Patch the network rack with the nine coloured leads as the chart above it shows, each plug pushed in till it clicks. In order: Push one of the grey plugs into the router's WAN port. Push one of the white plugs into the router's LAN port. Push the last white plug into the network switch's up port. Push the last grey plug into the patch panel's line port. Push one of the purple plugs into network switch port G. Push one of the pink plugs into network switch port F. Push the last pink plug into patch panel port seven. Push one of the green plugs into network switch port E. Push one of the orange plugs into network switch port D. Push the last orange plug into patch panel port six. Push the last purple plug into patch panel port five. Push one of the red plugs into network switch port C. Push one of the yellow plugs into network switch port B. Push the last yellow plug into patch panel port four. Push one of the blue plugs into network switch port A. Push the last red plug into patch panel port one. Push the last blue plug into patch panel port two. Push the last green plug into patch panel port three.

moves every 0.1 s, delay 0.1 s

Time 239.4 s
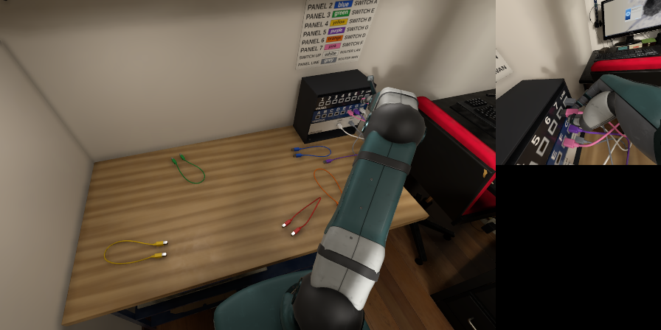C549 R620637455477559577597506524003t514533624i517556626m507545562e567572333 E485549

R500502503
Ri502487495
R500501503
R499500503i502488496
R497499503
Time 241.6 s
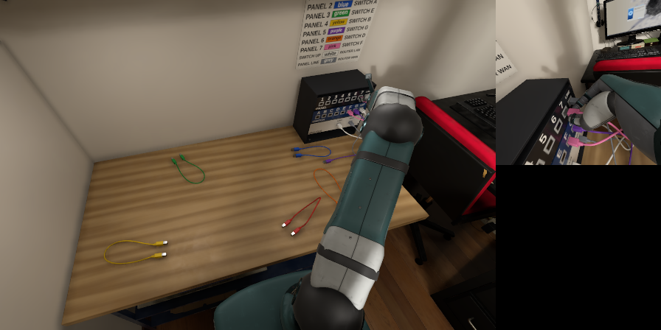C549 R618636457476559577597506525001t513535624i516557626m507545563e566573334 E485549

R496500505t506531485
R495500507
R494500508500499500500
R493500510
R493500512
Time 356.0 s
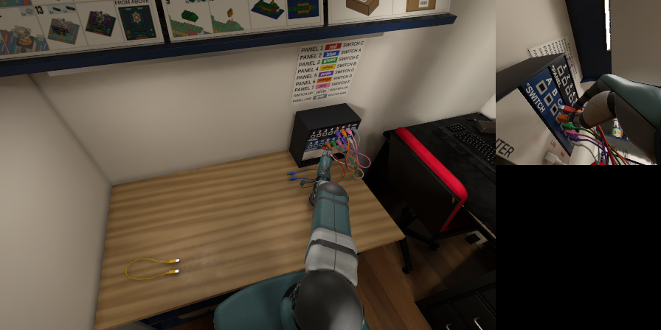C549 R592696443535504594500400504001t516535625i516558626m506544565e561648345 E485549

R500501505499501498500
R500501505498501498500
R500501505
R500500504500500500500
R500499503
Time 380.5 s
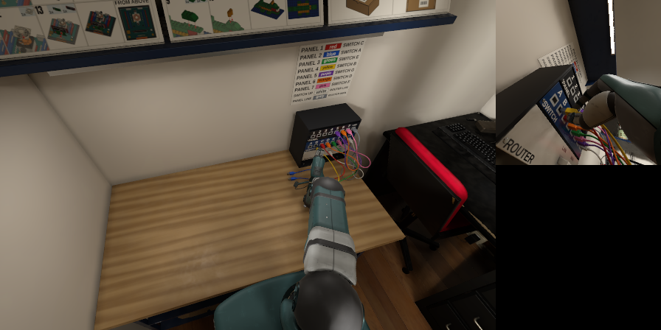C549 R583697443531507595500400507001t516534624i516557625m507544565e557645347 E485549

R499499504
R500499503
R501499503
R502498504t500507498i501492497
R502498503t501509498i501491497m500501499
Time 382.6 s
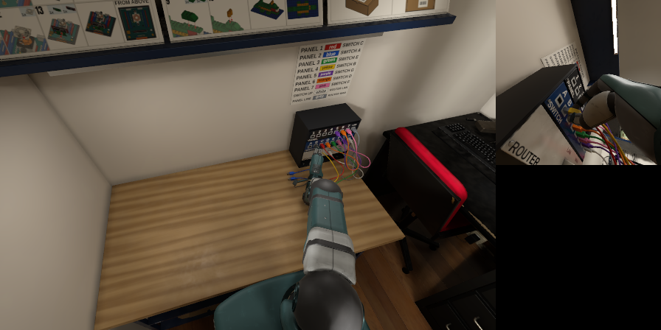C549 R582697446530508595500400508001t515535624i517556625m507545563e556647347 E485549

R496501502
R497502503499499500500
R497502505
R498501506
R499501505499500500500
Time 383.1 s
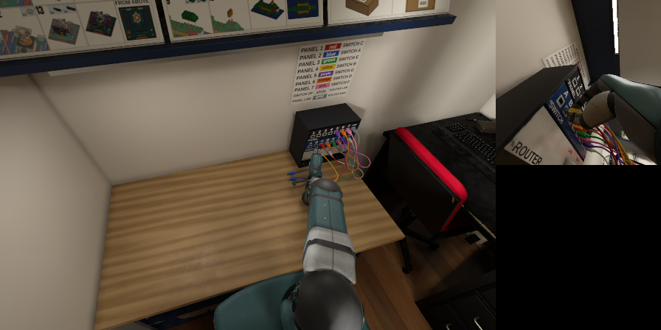C549 R581697446530508595500400509001t516535624i517556625m507545563e556646347 E485549

hold
R500501502
hold
hold
hold
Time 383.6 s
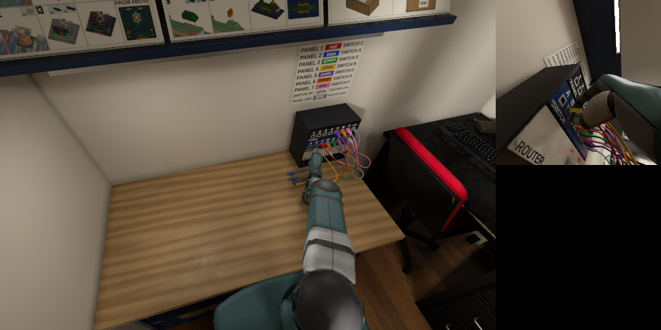C549 R581698447530509595500400510001t516535624i517556625m507545563e556647347 E485549

hold
hold
hold
R499499501
R499499500
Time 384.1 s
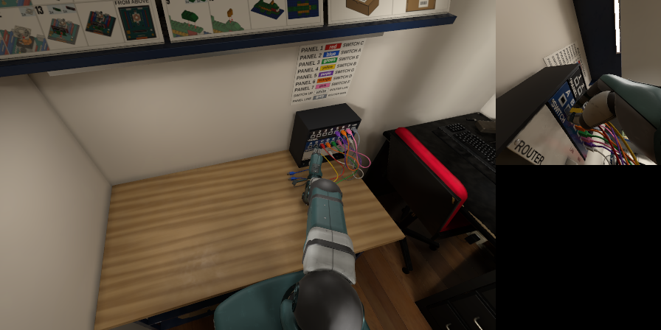C549 R581698447530509595500400510001t516535624i517556625m507545563e556647347 E485549

R499499500
R499499502
R499500503t503512496i501489496
R499501503t503513496i501488496
hold
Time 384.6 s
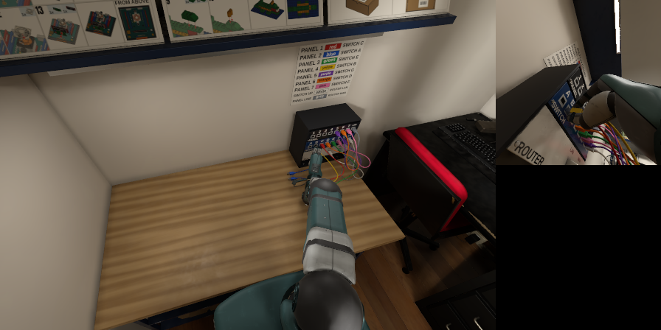C549 R581698447530509595500400510001t516534624i516556625m507545563e556646347 E485549

R499500503
Ri502488495
hold
hold
R500500502t504523491i504479491m500500501
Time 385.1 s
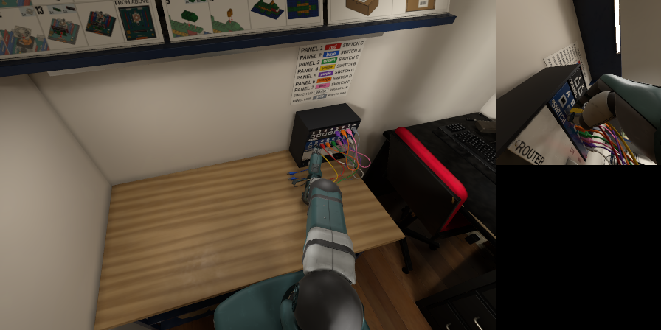C549 R581698447530509595500400510001t516534624i516556625m507545563e556647347 E485549

R501499499501500500500t505533485i506470484
R501498498t506534484i507469483
R501499499t505533484m500500499
R501500500t503526489i505475488
R500501501t501519493i503482492m500501498
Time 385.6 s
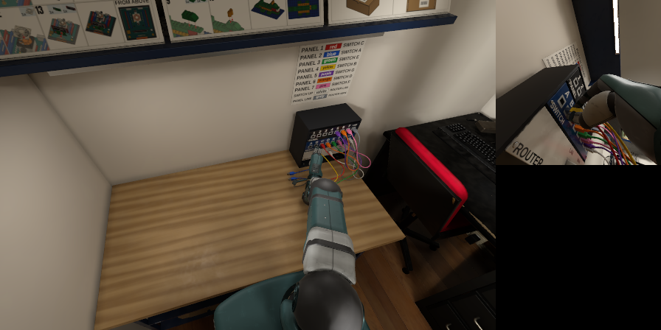C549 R582697446530508595500400509000t518536624i516556625m507545563e556646347 E485549

R499501503t501515495i503485494
R499502505499499501500
R498502506t502519493i504481492m500499500
R498502508498500500500t502522492i504478490
R496503509t503525490i501474487
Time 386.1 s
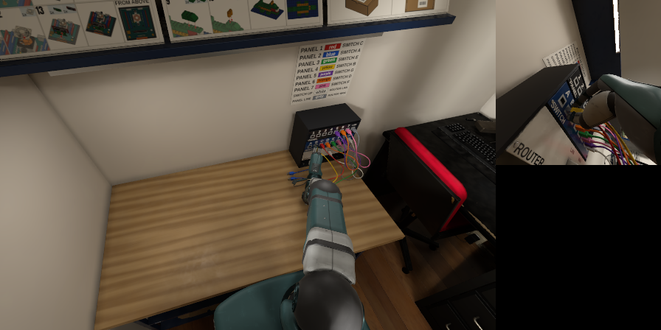C549 R581698448529509595501400509000t516536624i523555625m507545562e556647347 E485549

R496501508499499500500t504528487i498475486
R497500505t506530485i504473485
R498500505t506527487i504476487
R499499503501500500500t508530485i505474485
R501497499t509531485i505472484
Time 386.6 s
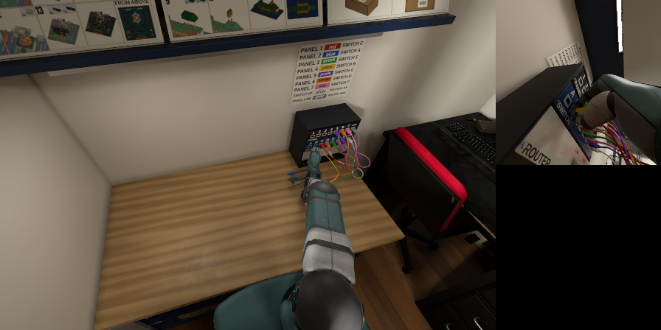C549 R580698450529510595500401510000t511537623i517553624m507545562e555649347 E485549

R502497497501501499500
hold
R502499499t508528487i504476487
Rt507521492i503482492m500501500
Rt506514496i501489496
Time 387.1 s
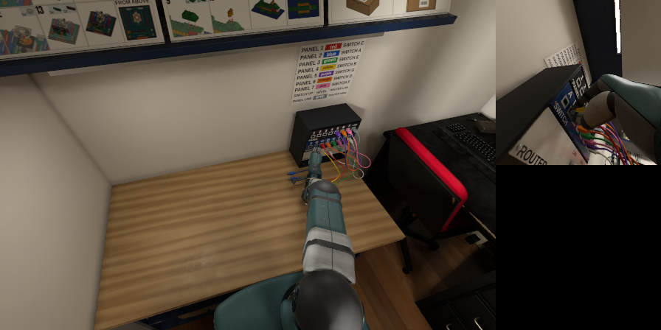C549 R581697448529508595500400509000t511538623i517553624m507545562e555648346 E485549

Ri502488495
hold
hold
hold
hold
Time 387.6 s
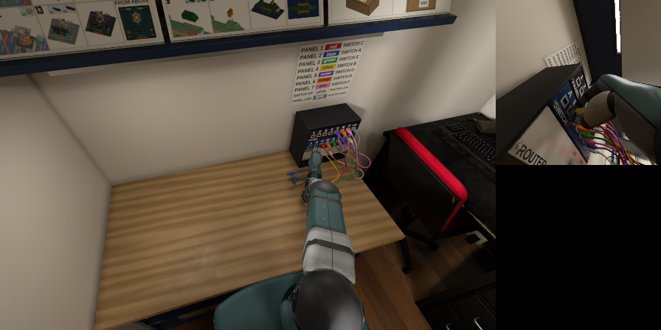C549 R581697448529508595500400509000t512537624i516553625m507546562e556648346 E485549

R499500500t503515495m500499501
hold
hold
R501500496
R502499493
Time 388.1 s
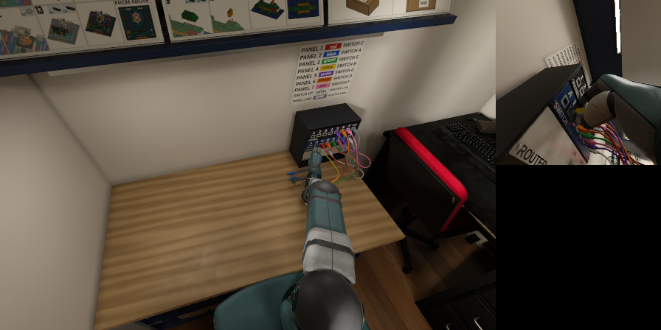C549 R581697448529508595500400509000t511537624i516553624m507545563e555648346 E485549

R502499495
R501500498500500500500
R500500501t502514495
R499501503
R499502505499500500500
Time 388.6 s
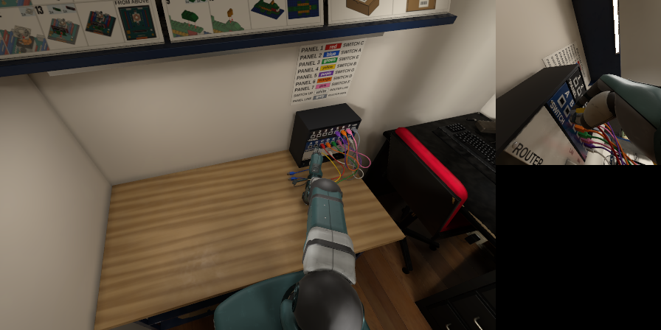C549 R581697447530509595500400509000t511537624i516553624m507545563e556646347 E485549

R498502505
R498502505499499500500
R498502506499499501500
R499501506
R498501505499500500500t504516494i503486494
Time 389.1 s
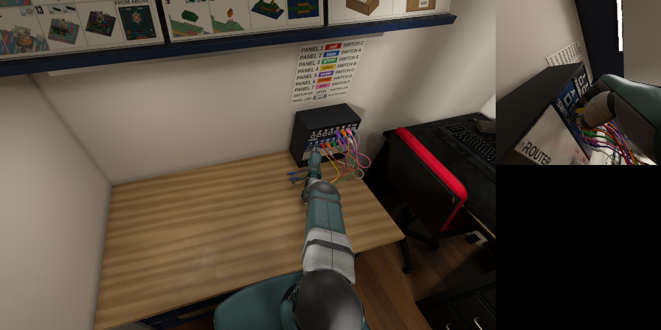C549 R581699449529510595501401511000t510537624i517553624m507545563e555649346 E485549

R498502506498500500500t504520492i503483492
R497502506t505523491i503481491
R498499502500500500500t507524490i502479489
R499497498502500499500t509527488i503477487
R499497498t511530486i504475485
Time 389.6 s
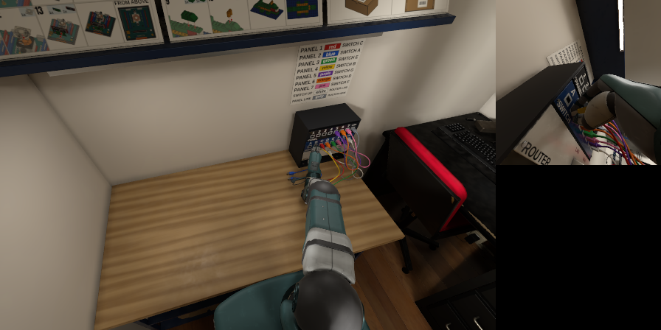C549 R581698450529511595501401511000t505539622i518550623m507545563e555649346 E485549

Rt513529486
R500501499500500500500t517524489
R501503500i503484490
Rt509508497i500499501
Rt509511495i501497499
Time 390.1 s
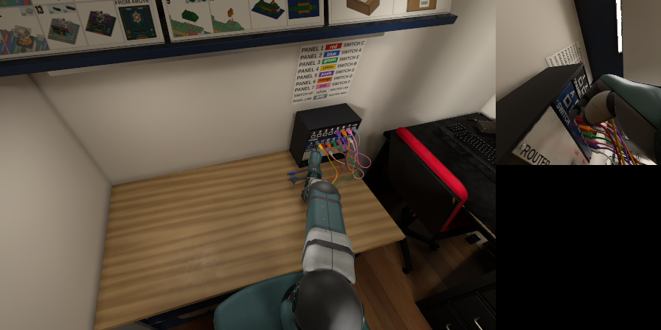C549 R581698449529509595500400510000t509556615i521531613m507546563e555649346 E485549

Rt505484509i496519512m499498511
Rt504481509i496518511
Rt505484507
R500499499t506490504m500500503
R500499498t507491504
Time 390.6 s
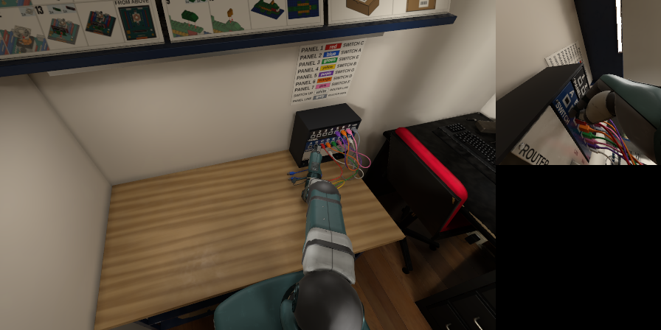C549 R581698449529509595500400510000t508551620i519540621m506544573e555649346 E485549

R501500498t507493504i499511504
Rt506490503i499509503
R500500499t506490503i500509503
Rt506491503
Rt505494503i500507503m500500499
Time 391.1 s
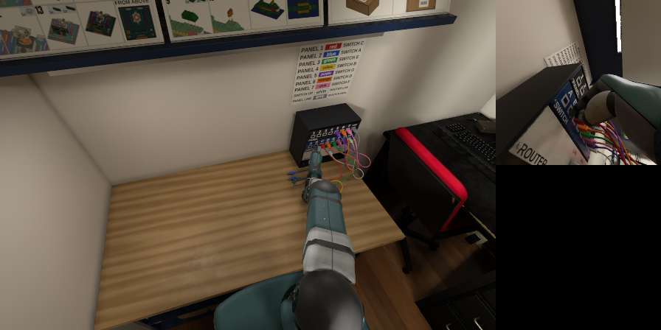C549 R581698448529509595500400510000t508547621i519541622m506544574e556648346 E485549

Ri500507503m500500498
Rt505495502
Ri501508503
Rt504494502
Rt504495502
Ri501506502
Rm500500499
Rt503496501
hold
Ri501506502m500500499
Rt502497501
Ri502506502m500500499
Rt502492502i502510504m500500501
Rt501485502i501519505m500500502
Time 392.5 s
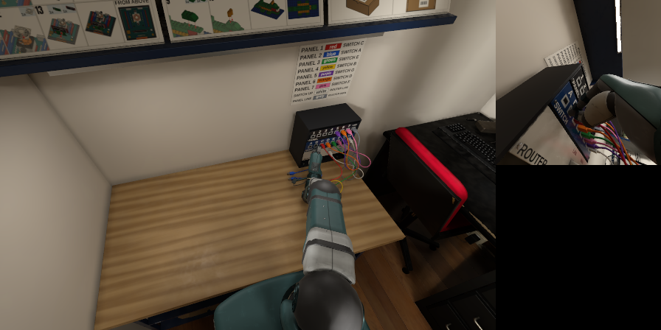C549 R581698448529509595500400510000t509546621i520541622m506544570e556648346 E485549

Rt501482502i500523504m500500504
Rt501486501i498524503
Rt502493501i497521499
Ri495521499
Rt502499501i494519499
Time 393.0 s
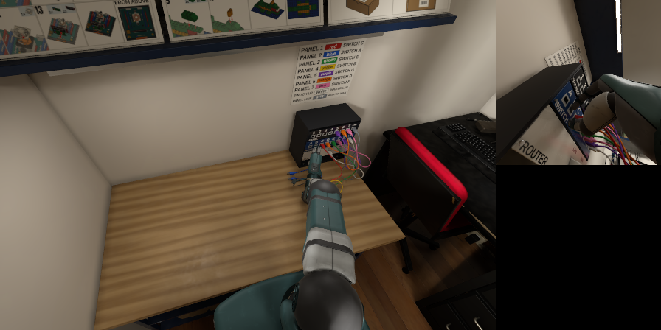C549 R581698448529509595500400510011t511527623i519562624m506544574e555648346 E485549

R501498500500500500500t502500501i495511499
R503495490499501500500i496503500
R505492479496502500500t502501500i501493502
R505493472488504500500i502490502
R504496468480505501500t501500500
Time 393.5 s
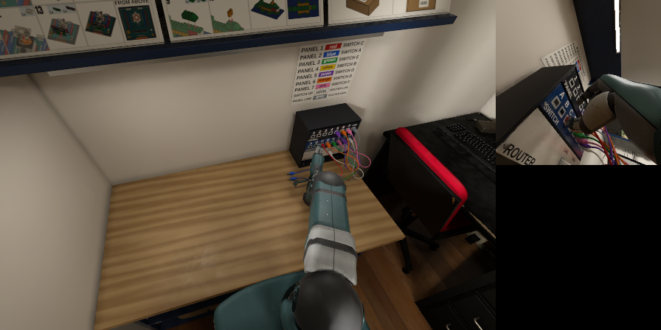C549 R582696442532514594501401515017t513527624i514574625m506543574e557640349 E485549

R503499469474504501500t501500500i501495500
R501503471470504501500
R500507474469503500500
R500508476468501500500
R500509476467500501500
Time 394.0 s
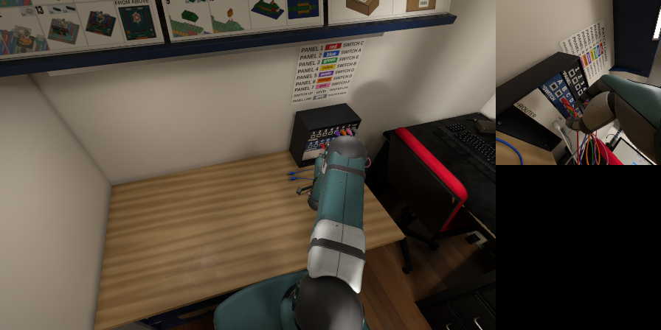C549 R583699426537558573503421561013t514527624i516567626m506543574e560607350 E485549

R500510476468499502500i499500500
R500513477468498502500
R500515478468497502500
R500516480470497503500
R500517482473496503500
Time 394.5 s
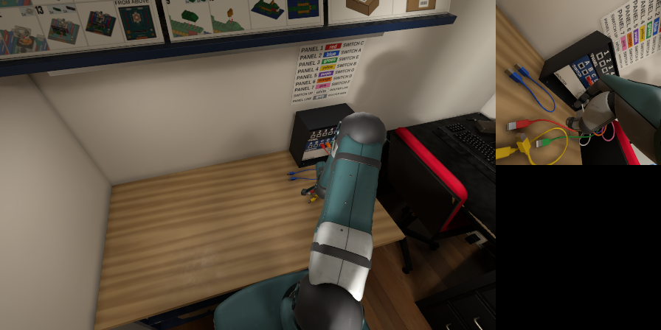C549 R583707412534590528502469595013t515527624i515567626m506543574e559585344 E485549

R500516485478496503500
R500513489483497502500
R500508493490498502500
hold
hold
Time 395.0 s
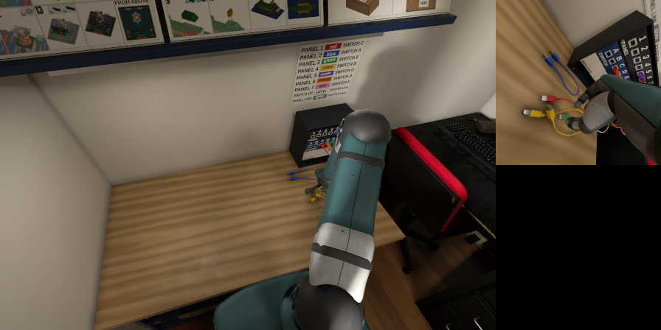C549 R583714404530596501497500600013t515527624i515567626m506543574e560582342 E485549

hold
hold
R500500500500500500500
R501500501
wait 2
R497505497501496497500
R493511495502491493500
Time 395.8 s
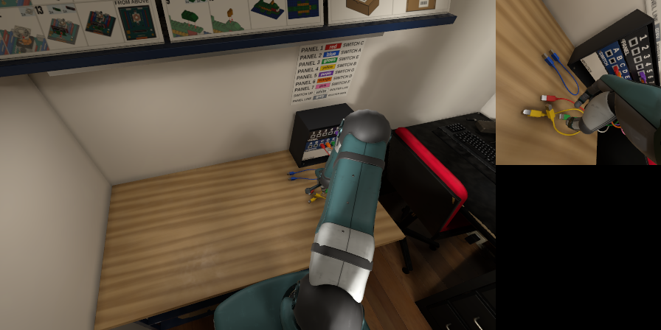C549 R583714404530596501498500600013t515527624i515567626m506543574e560582342 E485549

R490516493503488489500
R488519490503485487500
R487520490503485485500
R487521490503485486500
R489521492503488488500
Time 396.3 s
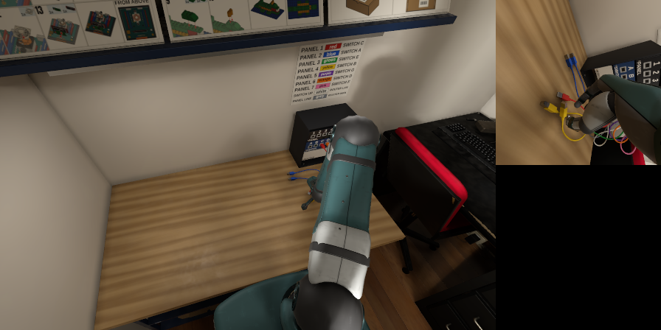C549 R579723401547587514474498597013t515527624i515567626m506543574e558590346 E485549

R493520494502492492500
R496515497501496495500
R498510499501498498500
R499505500
hold
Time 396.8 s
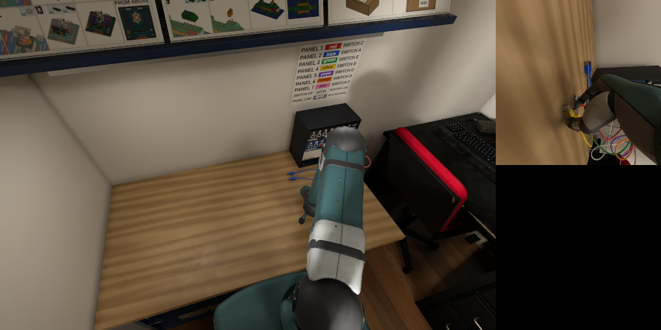C549 R576731399556579524461500592013t515527624i515567626m506543574e557600350 E485549

hold
hold
hold
hold
hold
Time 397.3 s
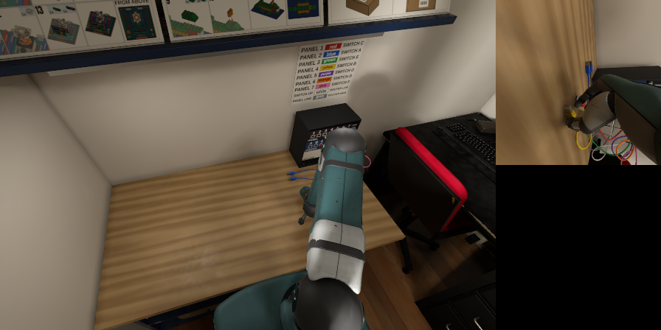C549 R575732399556579524461500592013t515527624i515567626m506543574e557600350 E485549

R500500499t501504501i501494500
R499499499
Rt500505500i500494500
Rt500506500i500494500
Rt500506500i500494500
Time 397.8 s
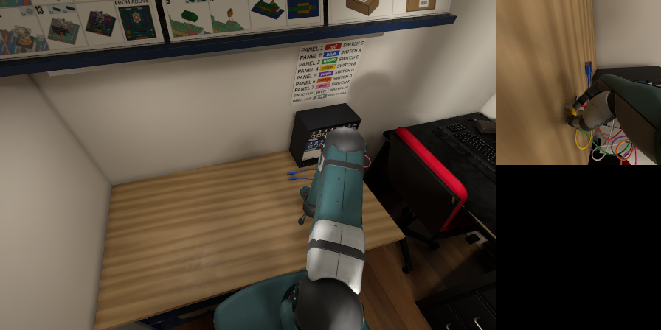C549 R575731398556579524461500592007t515530625i516562626m506543574e557600350 E485549

Rt500505500i501493500
Rt500502499i500497499
Rt500505498i501494498m500500498
Ri501495498m500500497
R501500500499500501500t500507498i501494498m500500497
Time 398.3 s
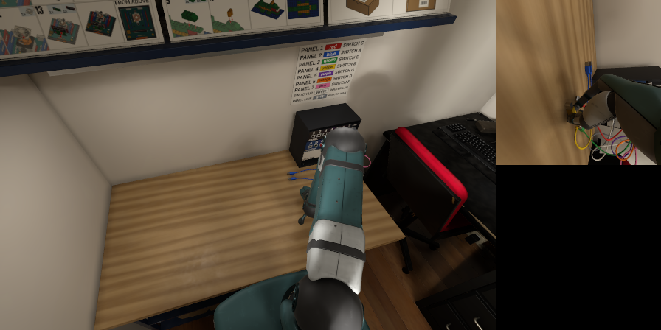C549 R575731398556579524461500592002t515534625i516557626m506544574e557600350 E485549

R501500501498504505500m500500497
R501499501497509510500
R502499502496513515500t501506499m500500497
R503499502495517518500
R503499502496519519500
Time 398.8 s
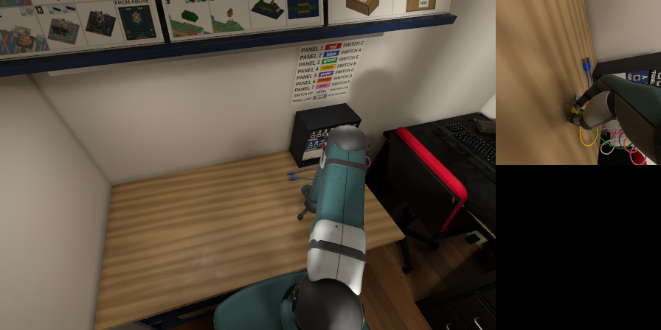C549 R575731398547587514473499596001t514534625i516557626m506544570e557597349 E485549

R503500501497520518500
R503500501499521518500
R503501501501522517500
R504501500502522516500
R504501500503522515500
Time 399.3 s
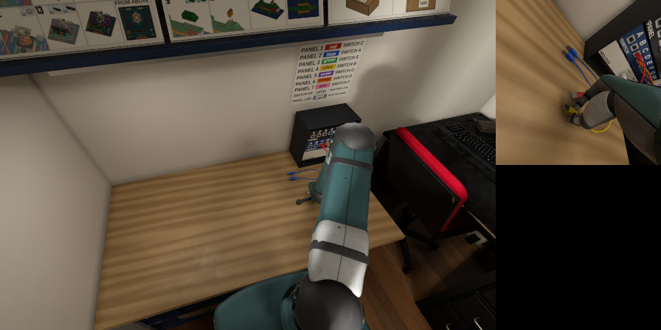C549 R576731399516599499512499599001t514534625i516557626m506544568e560594347 E485549

R503501499505522515500
R503501498506522515500t504507498
R502502498507522514500
R502502498509522514500
R502502497510522513500
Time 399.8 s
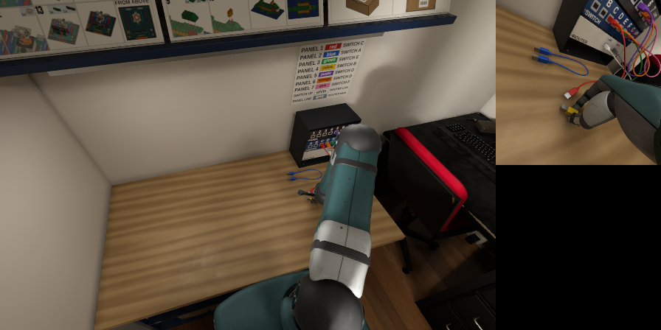C549 R576732399488599508552500586001t515534625i516557626m506544568e562595347 E485549

R502502496512521513500
R502503496514520512500
R501503496515519512500
R500503496517518512500
R500504496519516511500
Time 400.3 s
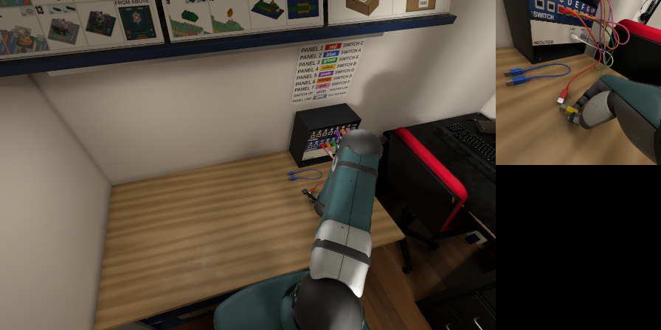C549 R576732398473588538581500559001t516535625i516557626m506544568e565600347 E485549

R500504496520514511500t500506499
R500505496522513510500
R501505497523511509500
R500505497522509508500
R500504497519506506500
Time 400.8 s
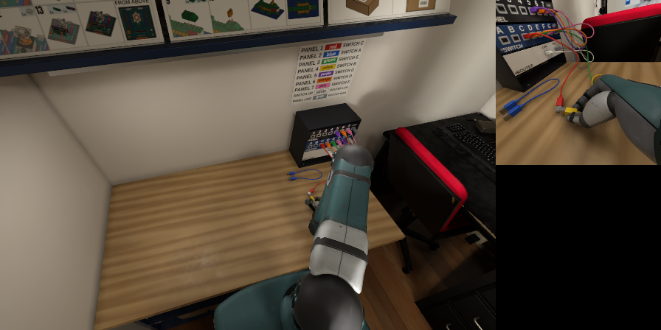C549 R576732398472560574593500536001t516534625i516557626m506544568e566615348 E485549

R499505497514504505500
R499506497508502503500
R499507498503501502500
hold
hold
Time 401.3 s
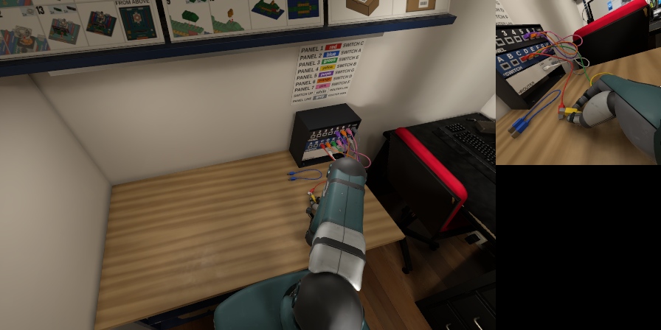C549 R577731398474541587595498530001t516534625i516557626m506544568e566625349 E485549

Rt500508498i501492498
R498506498500500501500t500512496i502488496m501500500
R498501498502499495500t501515495i503484495m501501498
R498494499504497488500t501515495m501500497
R500483506506495479500t501515495i502484494m500500497
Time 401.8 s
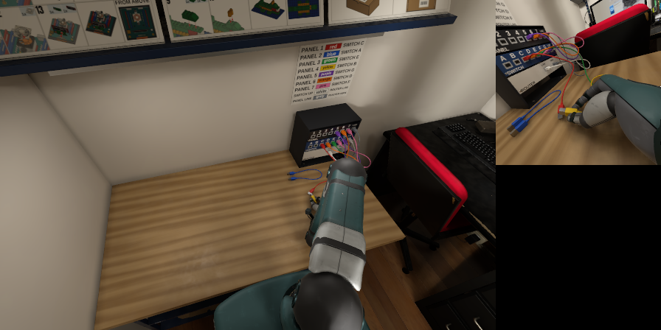C549 R577731397475542587595492531000t515535625i517557626m507544566e566625348 E485549

R501474513507495472500t501513496i501486495m500501497
R503471519507496469500t502514495i502485494
R505471523508497468500t502515495
R506471527508499468500
R506471529508501468500
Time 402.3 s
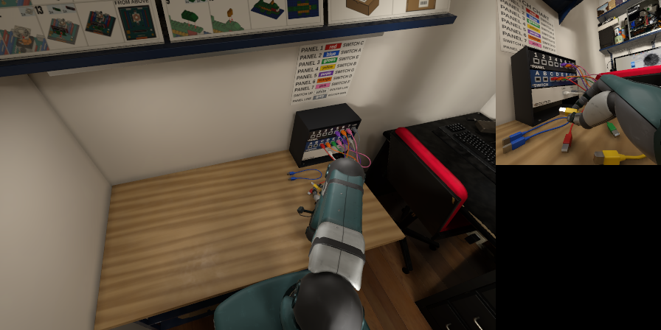C549 R579717407491541591573441534001t515535625i516556626m507545563e565625348 E485549

R506471530508502468500
R506472531508504468500
R506473533509506469500
R506475535509507470500
R504479537510508474500
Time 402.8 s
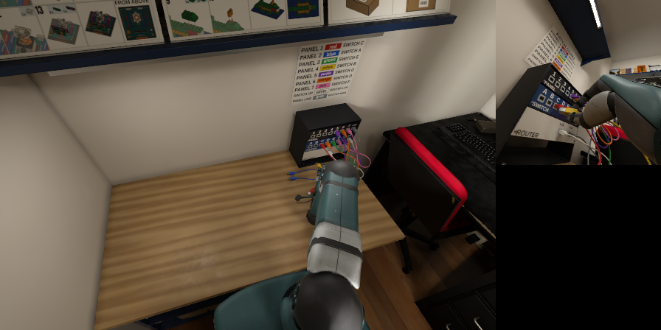C549 R584700425519523595527405518001t516535625i516556626m507545563e563628349 E485549

R502485538509507479500
R500495533507504487500
R498503524505501494500
R498504513
hold
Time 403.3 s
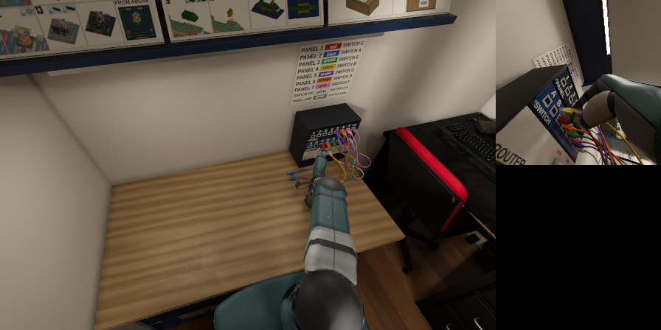C549 R585695441531503595500400503001t516534625i516556626m507545563e558644347 E485549

hold
hold
hold
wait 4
R499500501
R499501503500500499500
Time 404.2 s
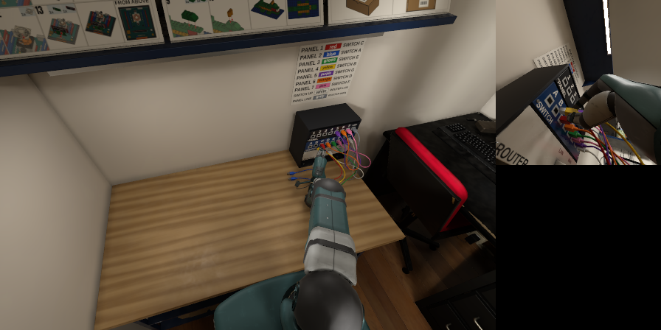C549 R585695442531504595501400504001t516534625i516556626m507545563e558646346 E485549

R498501505500501498500
R498500506499501497500
R499500505
R500499504
R501499503501500500500
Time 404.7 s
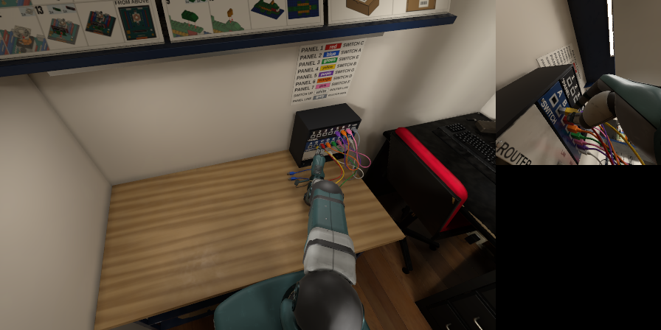C549 R584696444532503595498400504001t516534625i516556626m507545563e557648346 E485549

R501499503
R502498503
R502498502
R502498502
hold
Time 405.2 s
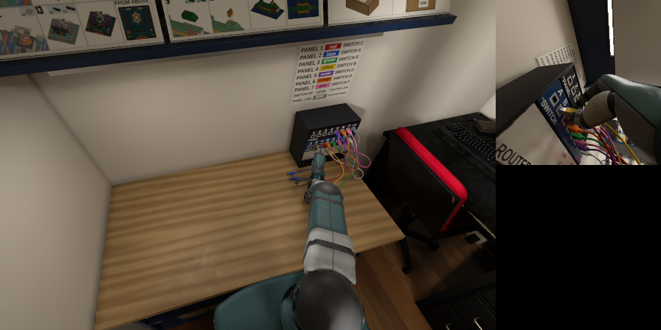C549 R585695446532503595498400504001t515534625i516556626m507545563e557649346 E485549

R500499501
R498501501
R497502501
R496502501499499500500
R495502501
